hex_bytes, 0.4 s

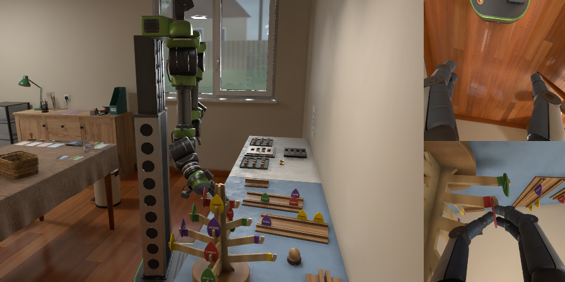R 40 454 938, 67 74 -7, 15 -4 99, 0, tips 0 -7 144, 12 6 146, -12 7 146. L -154 518 2048, 0 100 0, -100 0 5, 126, tips 0 75 145, 12 -74 147, -12 -74 147. Base. Camera 1404, 0 24 97, 100 0 0

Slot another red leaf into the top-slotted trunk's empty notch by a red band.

83E7F584B7EB7F6812FFF800800800800800800800800800800800800800800800000800800800800800800800800800800800800
